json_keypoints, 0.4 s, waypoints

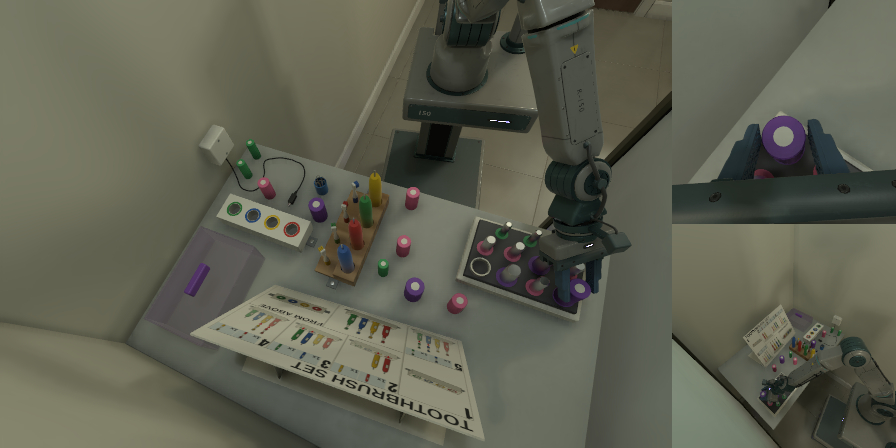R 639 268 91, 57 34 -75, 50 -87 -1, 44. Camera 889 -54 775, -39 -20 -90, -24 96 -11
{"arm": {"points": [569.7, 227.3, 180.0, 622.8, 295.5, 90.8, 654.6, 239.9, 90.2]}}

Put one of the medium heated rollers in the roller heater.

{"arm": {"points": [563.8, 213.5, 220.9, 616.6, 281.6, 131.5, 648.3, 226.0, 130.8]}}
